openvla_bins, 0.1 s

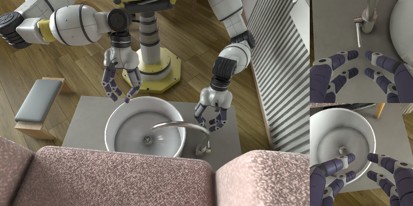R -156 -40 872, -6 86 51, -98 -15 15, 34, tips 29 -30 235, 29 29 235, -29 29 234, -29 -30 234. L 293 116 985, -4 81 59, -97 -17 16, 16, tips 29 21 234, 29 -21 235, -29 -21 235, -29 22 234. Camera 982, -4 -53 -85

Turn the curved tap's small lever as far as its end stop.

128 128 128 128 128 128 43 128 128 128 128 128 128 128 128 128 128 128 128 128 134 132 128 128 128 9 128 127 128 128 129 128 128 129 128 128 127 128
